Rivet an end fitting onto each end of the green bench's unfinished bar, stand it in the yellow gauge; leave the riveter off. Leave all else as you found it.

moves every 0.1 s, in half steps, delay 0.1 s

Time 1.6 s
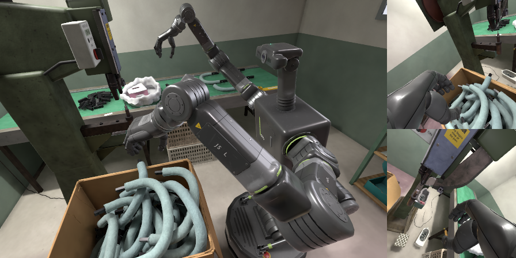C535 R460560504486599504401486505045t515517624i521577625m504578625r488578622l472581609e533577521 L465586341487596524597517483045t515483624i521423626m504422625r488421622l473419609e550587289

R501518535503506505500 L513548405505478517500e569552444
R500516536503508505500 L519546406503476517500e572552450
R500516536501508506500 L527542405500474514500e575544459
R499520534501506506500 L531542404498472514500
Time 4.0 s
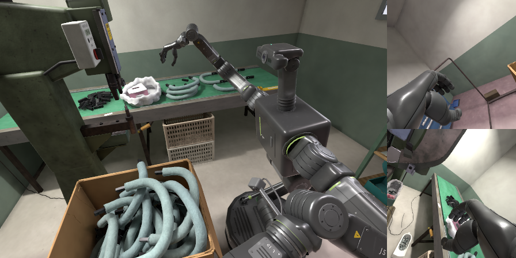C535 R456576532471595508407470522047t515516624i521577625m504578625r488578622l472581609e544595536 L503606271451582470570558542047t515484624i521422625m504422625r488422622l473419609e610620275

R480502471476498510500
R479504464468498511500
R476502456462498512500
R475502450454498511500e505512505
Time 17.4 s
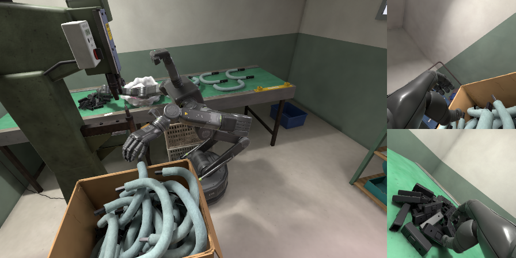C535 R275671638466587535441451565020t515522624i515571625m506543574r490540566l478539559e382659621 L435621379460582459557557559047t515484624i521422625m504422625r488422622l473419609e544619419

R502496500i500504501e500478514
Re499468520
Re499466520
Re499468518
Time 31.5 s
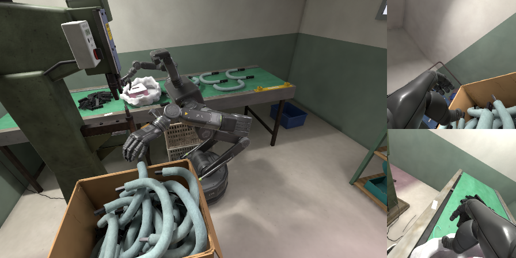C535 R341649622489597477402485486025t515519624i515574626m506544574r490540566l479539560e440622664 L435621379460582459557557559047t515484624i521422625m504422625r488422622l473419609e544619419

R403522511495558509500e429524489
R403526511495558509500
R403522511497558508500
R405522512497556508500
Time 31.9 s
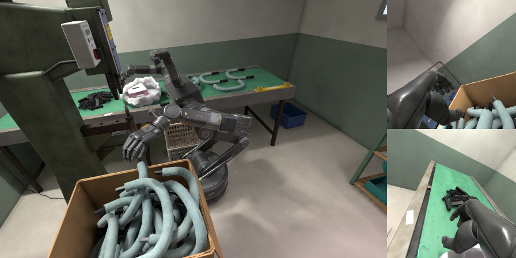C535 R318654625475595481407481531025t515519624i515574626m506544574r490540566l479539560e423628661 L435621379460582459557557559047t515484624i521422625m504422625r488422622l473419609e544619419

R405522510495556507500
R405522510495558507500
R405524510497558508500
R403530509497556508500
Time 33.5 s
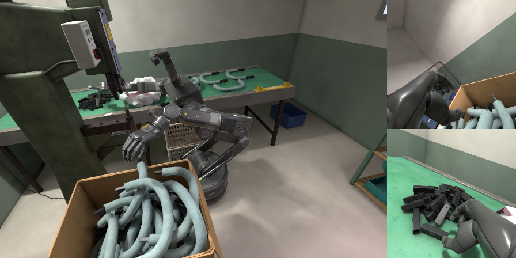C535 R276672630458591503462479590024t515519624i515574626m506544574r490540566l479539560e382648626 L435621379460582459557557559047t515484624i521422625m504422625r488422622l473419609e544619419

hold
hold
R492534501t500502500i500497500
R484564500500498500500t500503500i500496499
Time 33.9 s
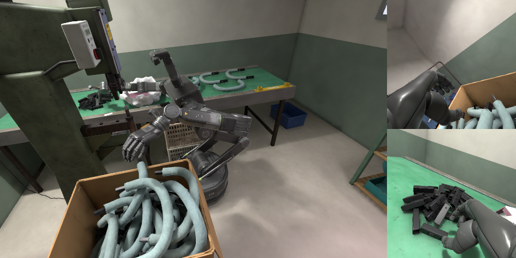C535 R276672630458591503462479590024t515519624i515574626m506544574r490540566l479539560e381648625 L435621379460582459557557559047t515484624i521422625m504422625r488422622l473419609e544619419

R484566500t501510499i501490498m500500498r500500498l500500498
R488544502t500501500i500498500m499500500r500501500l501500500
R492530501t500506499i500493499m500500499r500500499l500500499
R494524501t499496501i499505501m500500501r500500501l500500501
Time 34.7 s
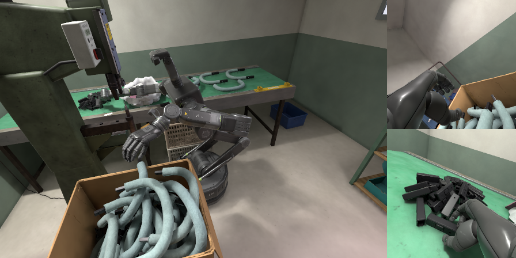C535 R271688630458591503461479590020t515522625i515571626m506544574r490540566l478539560e380653620 L435621379460582459557557559047t515484624i521422625m504422625r488422622l473419609e544619419

Rt500507500i500494500
Rt500507500i500494500
Rt500506500i500494500
Rt500505500i500494500
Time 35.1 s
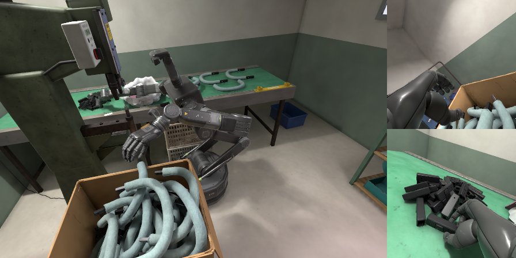C535 R271688630458591503461479590009t515530625i515565626m506544574r490540566l478539560e380653621 L435621379460582459557557559047t515484624i521422625m504422625r488422622l473419609e544619419

Rt500505500i500494500
Rt500504499i500495499
Rt501512496i502488496m500500498r500500498l501500498
R502498500t502519493i504481493m500500497r500500497
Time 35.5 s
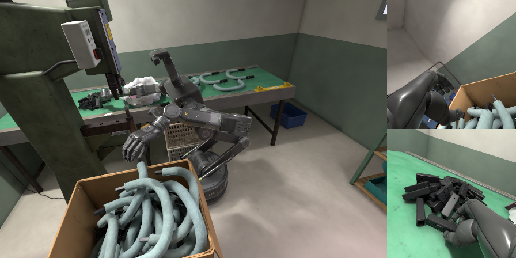C535 R271688630458591503461479590007t515531625i515563626m506544574r490540566l479539559e380653621 L435621379460582459557557559047t515484624i521422625m504422625r488422622l473419609e544619419

Rt502521492i503481492m500500497l501500497
Rt502522492i503480492m500500497r500500497
Rm500500497r500500497l500500498
Rt502521493m500500497r500500497l500500498
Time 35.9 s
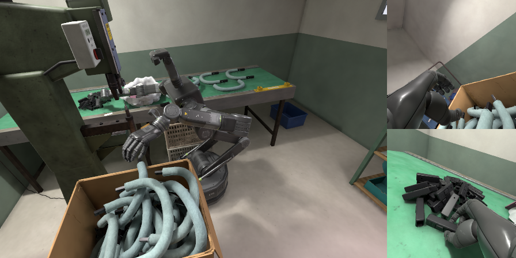C535 R271688630458591503461479590006t515532624i516562625m506544569r490540561l479539556e380653621 L435621379460582459557557559047t515484624i521422625m504422625r488422622l473419609e544619419

Rm500500497r500500497l500500498
hold
Ri503481493m500500497r500501497l500501498
hold
Rt503522492m500500497l500501498
R502496500
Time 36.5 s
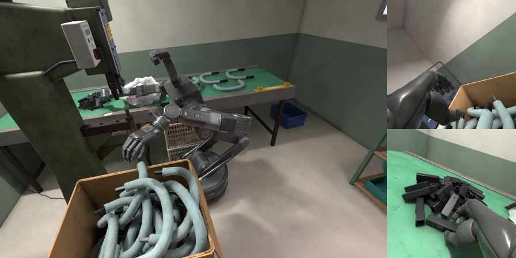C535 R271688630458591503461479590006t515532624i515562625m506544564r490541557l478541552e380653621 L435621379460582459557557559047t515484624i521422625m504422625r488422622l473419609e544619419

Rm500501498r499501499l500501499
hold
hold
R508472501t503521493r500502499
R512448500
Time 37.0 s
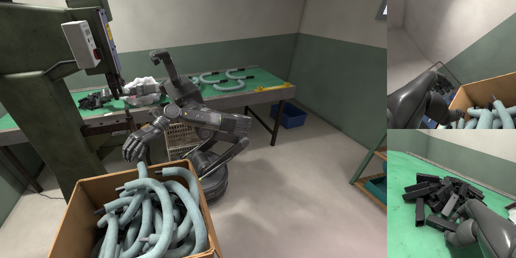C535 R272686630458591503461479590006t515532624i515562625m506545563r490542556l478542551e380652621 L435621379460582459557557559047t515484624i521422625m504422625r488422622l473419609e544619419

R518428499
R524420500
R531408499e510468528
R537400498e512464530
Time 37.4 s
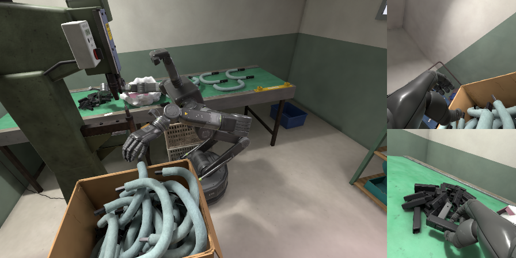C535 R276670630458591503461479590006t515532624i515562625m506545563r490543556l478542551e382648627 L435621379460582459557557559047t515484624i521422625m504422625r488422622l473419609e544619419

R544404489500498500500e514468528
R554416480500496500500
R564438463500488500500
R575466447500480498500
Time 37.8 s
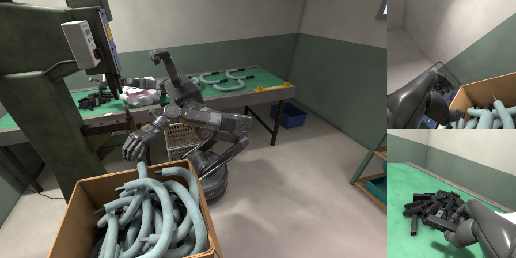C535 R289653624457590501456479587006t515532624i515562625m506545563r490543556l478542551e386643633 L435621379460582459557557559047t515484624i521422625m504422625r488422622l473419609e544618419

R583482436500476498500
R588488429498476500500
R588490427498476500500
R588492427498476498500e530490531
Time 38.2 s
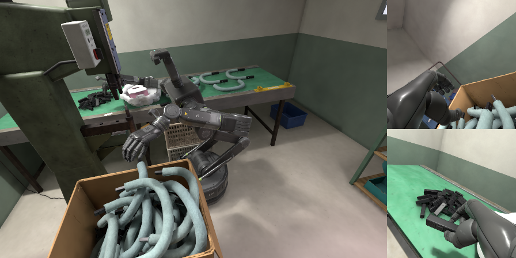C535 R304650611457590495444478580006t515532624i515562625m506545563r490543556l478542551e394643642 L435621379460582459557557559047t515484624i521422625m504422625r488422622l473419609e544619419

R588492427500474498500e526486526
R588492427500474498500
R588492427498476498500
R588492429498476498500
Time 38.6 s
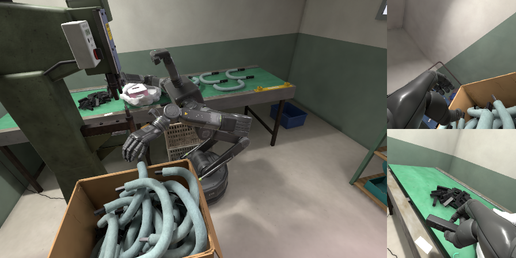C535 R322649596459591488431478569006t515532624i515562625m506545563r490543556l478542551e398641646 L435621379460582459557557559047t515484624i521422625m504422625r488422622l473419609e544618419

R588492427498476500500
R588492427498474500500
R586492426498474498500
R586492426500476498500e475498480
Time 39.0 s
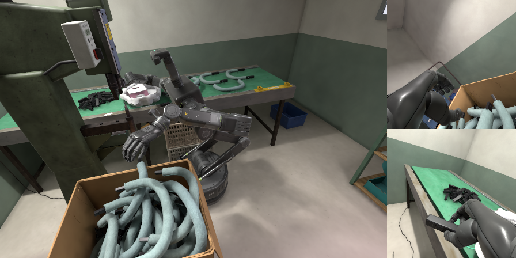C535 R342647579463591480419479555006t515532624i515562625m506545563r490543556l478542551e397641646 L435621379460582459557557559047t515484624i521422625m504422625r488422622l473419609e544619419

R587492424500476498500e466496472
R581492432498476498500e468488471
R553494456498484498500e479488481
hold
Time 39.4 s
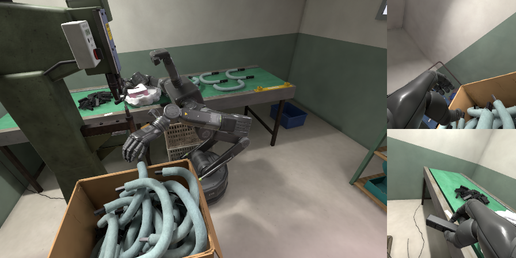C535 R355646567465591476413478544006t515532624i515562625m506545563r490543556l478542551e392639640 L435621378460582459557557559047t515484624i521422625m504422625r488422622l473419609e544619419

R503500496
hold
hold
hold
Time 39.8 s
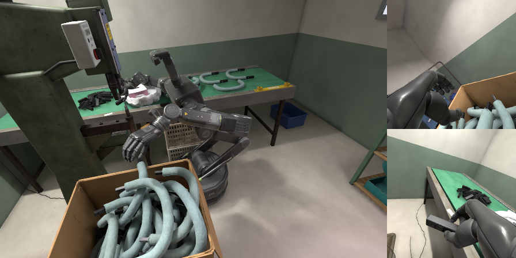C535 R355646567466591475413479544006t515532624i515562625m506545563r490543556l478542551e391639640 L435621378460582459557557559047t515484624i521422625m504422625r488422622l473419609e544619419

R502496502 L502496502
R504484503e501502496 L504484503500500502500e507478507
R504466503500500502500e502498490 L506466503e513454510
R504448501t504522492l500500499e502490484 L508448503e511438506
R504442503500500502500e504480484 L506440503500500502500e508436499
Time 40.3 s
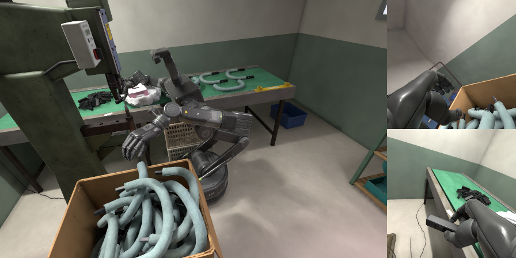C535 R356642567465590475413479544006t515532624i515562625m506545563r490543556l478542551e391638638 L435617379460582459556558559047t515484624i521422625m504422625r488422622l473419609e545611420

R504442501e508470489 L504442503e505440497
R502452500e511470492 L500450502e503448494
R498456502e511472492 L498456502e501450492
R498460500e511476492 L496460499e499452492
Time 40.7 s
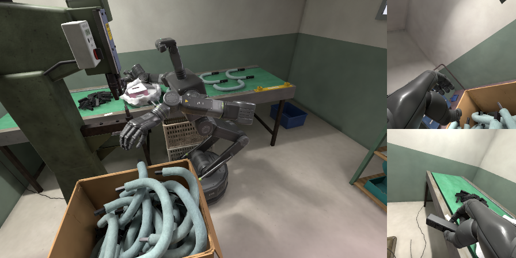C535 R356630567465590475413478544006t516532624i515562625m506545563r490543556l478542551e393632636 L436605379459581459556558559047t515484624i521422625m504422625r488422622l473419609e546599418

R498464500e512478490 L496462499500500498500e499452492
R498474500500500498500e517478497 L496472499e499454494
R496492501e512488500 L496490499e501468496
hold
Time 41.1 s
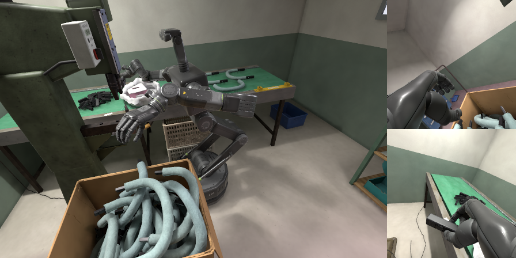C535 R356624567466591475413479544006t516532624i515562625m506545563r490543556l478542551e396627635 L435599378460582459556558559047t515484624i521422625m504422625r488422622l473419609e546590417

hold
hold
hold
hold
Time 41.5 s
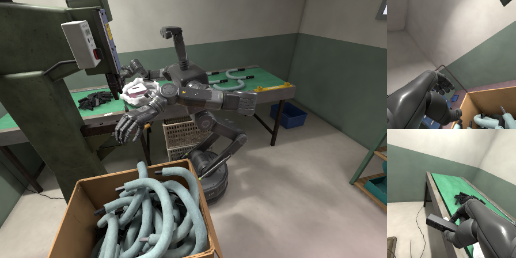C535 R355625567466591475413479544006t516532624i515562625m506545563r490543556l478542551e396628635 L435599378460582459557558559047t515484624i521422625m504422625r488422622l473419609e546590417

B498501499
B492502494
B484505487
B475509481
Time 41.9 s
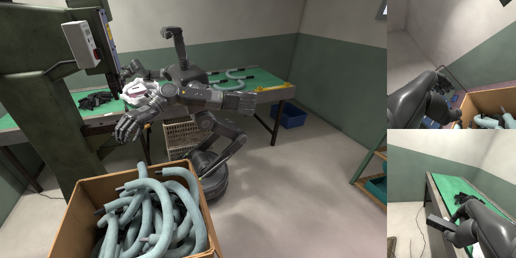C535 R357625568466591476413479545006t516532624i515562625m506545563r490543556l478542551e401628637 L434600379460582459557557558047t515484624i521422625m504422625r488422622l473419609e547590417

B466512475
L508498499500500500500 B457514468
B451517463
R502498500 B446519459
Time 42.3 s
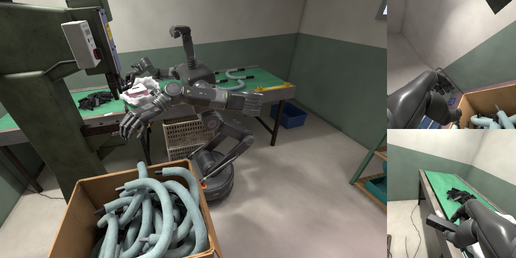C535 R378624580464591478417479552006t516532624i515562625m506545563r490543556l478542551e429628645 L439599385456582463562557553047t515484624i521422625m504422625r488422622l473419609e554590413

B442521455
Rt502522492 B438522452
B436523451
B436523451
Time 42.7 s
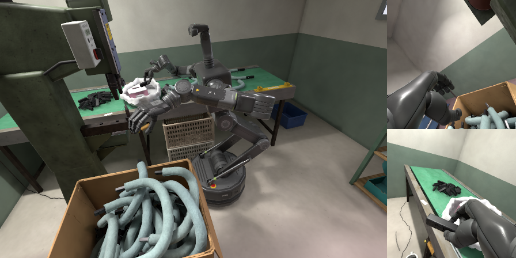C535 R416625597461591484426479564006t515532624i515562625m506545563r490543556l478542551e473628653 L446599395451582470570557543047t515484624i521422625m504422625r488422622l473419609e563590405

B436524451
B438523452
L498500500 B441521454
B445519458
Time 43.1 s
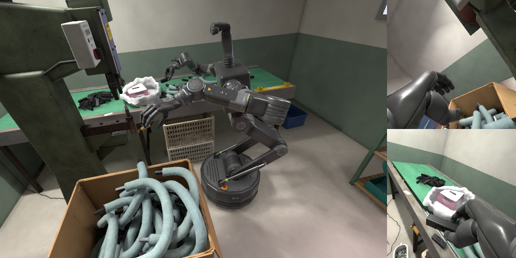C535 R450624606459591490435479573006t515532624i515562625m506545563r490543556l478542551e518628654 L454599402447582476575558534047t515484624i521422625m504422625r488422622l473419609e572590396

B451517463
B458515468
B466512474
B474509480
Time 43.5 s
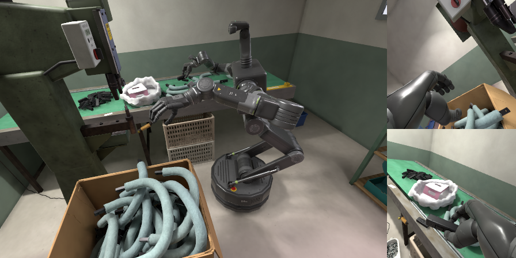C535 R482624610458590495444479580006t515532624i515562625m506545563r490543556l478542551e550628651 L462599407445582483578558525047t515484624i521422625m504422625r488422622l473419609e577591388

B483506486
B492502493
B498500496
B501499492
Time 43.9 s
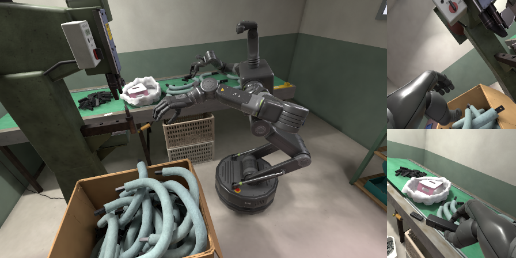C535 R489624611458591496446479582006t515532624i515562625m506545563r490543556l478542551e558628650 L463599409445582484579558522047t515484624i521422625m504422625r488422622l473419609e577591387

B503498483
B504497475
B504497467
B505496460
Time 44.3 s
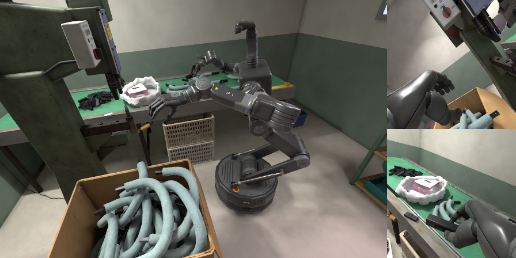C535 R494624620458591499452479585006t515532624i515562625m506545563r490543556l478542551e566628653 L454599420444582488580557517047t515484624i521422625m504422625r488422622l473419609e567590389

B506495452
B507495446
B508494439
B509494435
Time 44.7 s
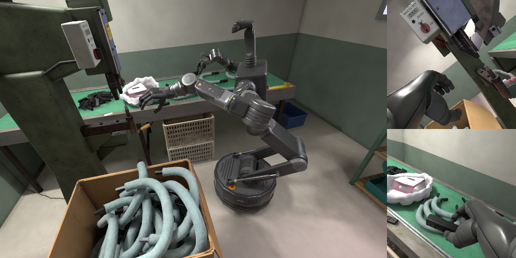C535 R509624637458591506467479592006t515532624i515562625m506545563r490543556l478542551e585628659 L437599446443582498582557504047t515484624i521422625m504422625r488422622l473419609e544590398

B509493430
B510492426
B510492423
B510492419
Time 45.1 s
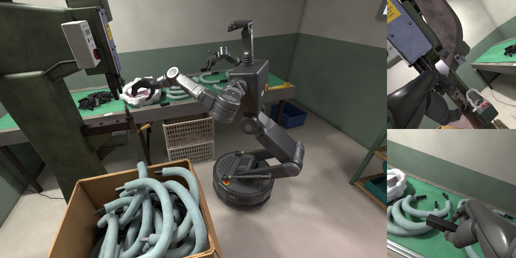C535 R534624657460591515488479597006t515532624i515562625m506545563r490543556l478542551e613628661 L421599487444582510581557485047t515484624i521422625m504422625r488422622l473419609e515590416

B511492417
B511492419
B511491417
B510491418
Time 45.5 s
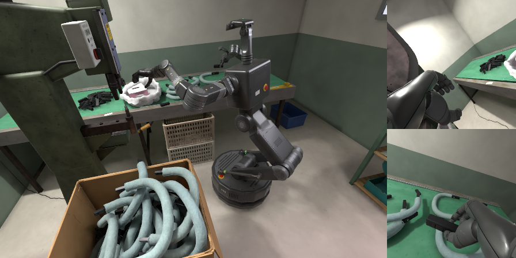C535 R561624670465591523509479597006t515532624i515562625m506545563r490543556l478542551e644628656 L414599529447582522576557468047t515484624i521422625m504422625r488422622l473419609e487590443

B510492420
B510492424
B510492426
B509493430
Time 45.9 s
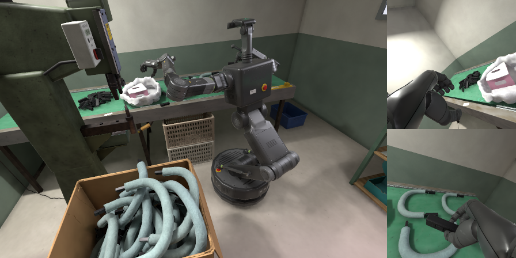C535 R599624678472591532535479591006t515532624i515562625m506545563r490543556l478542551e671628645 L419599581455582536564557449047t515484624i521422625m504422625r488422622l473419609e469590475

B508494435
B508494441
B507495447
B506495452
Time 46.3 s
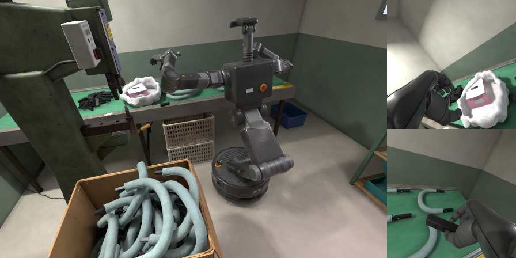C535 R625624678478591536551479583006t515532624i515562625m506545563r490543556l478542551e689628632 L431599615462582543554557438047t515484624i521422625m504422625r488422622l473419609e460590501

B505496460
B505497468
B504498475
B502498484
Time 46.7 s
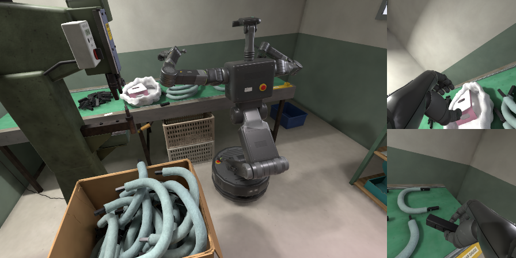C535 R640625676482591538559479578006t515532624i515562625m506545563r490543556l478542551e699628623 L440599633467582547547557433047t515484624i521422625m504422625r488422622l473419609e457590517

B501499492
hold
hold
hold
